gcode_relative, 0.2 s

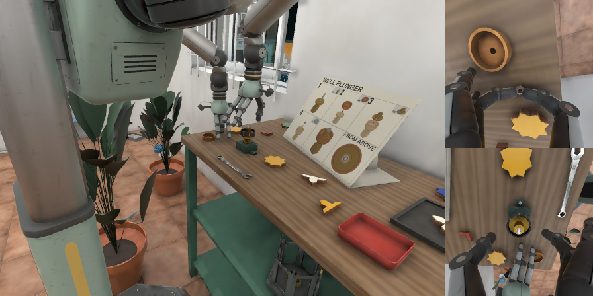R 518 25 123, 1 0 -100, -100 1 -1, 80, tips 0 -50 145, 23 102 129, 0 48 147, -23 102 129. L 539 210 9, -8 -16 -98, 48 86 -18, 7, tips 0 15 128, 23 -78 145, 0 -10 130, -23 -77 145. Base. Camera -138 -559 401, 61 68 -41, 75 -66 4

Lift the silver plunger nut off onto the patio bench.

T1 G91 G1 X0.0 Y0.0 Z0.0 A0.0 B0.0 C0.0 S79.3
T2 G91 G1 X0.0 Y-0.1 Z-2.4 A0.0 B0.0 C0.0 S0.0
